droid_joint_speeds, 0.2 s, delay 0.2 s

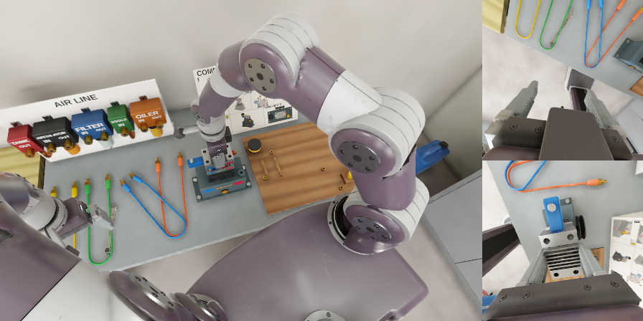R joints -20 31 33 87 -1 29 126, 438 -51 212, 0 -1 -100, 97 -26 0, 57. L joints 24 12 19 117 0 32 -24, 352 317 321, 0 0 -100, 0 -100 0, 94. Torso joints 861. Base. Camera 63 97 906, 41 -25 -88, -52 -85 0

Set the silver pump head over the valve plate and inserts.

[0.00, 0.00, 0.00, 0.00, 0.00, 0.00, 0.00, 0.50, 0.00, 0.00, 0.00, 0.00, 0.00, 0.00, 0.00, 0.00, 0.000, 0.000, 0.000, 0.00]
